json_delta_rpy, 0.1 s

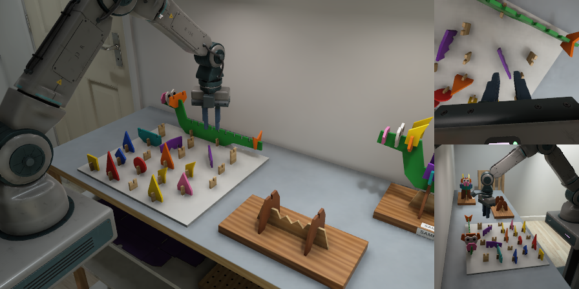R 613 -93 141, 1 0 -100, 42 -91 0, 24. Base. Camera -261 -702 653, 73 49 -48, 55 -83 -2

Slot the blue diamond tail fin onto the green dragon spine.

{"arm": {"position": {"x": -11.0, "y": 17.0, "z": -1.3}, "rotation": {"roll": -0.1, "pitch": 0.4, "yaw": 3.8}}}
